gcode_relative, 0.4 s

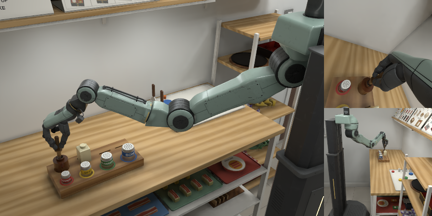R 413 750 164, 3 4 -100, 41 91 5, 3, tips 20 45 148, 31 64 149, 8 68 149, -14 52 68. Base. Camera -670 796 928, 79 -35 -51, -40 -92 2

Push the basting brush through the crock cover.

G91 G1 X0.0 Y-0.7 Z-31.5 A0.0 B0.0 C0.0 S0.0
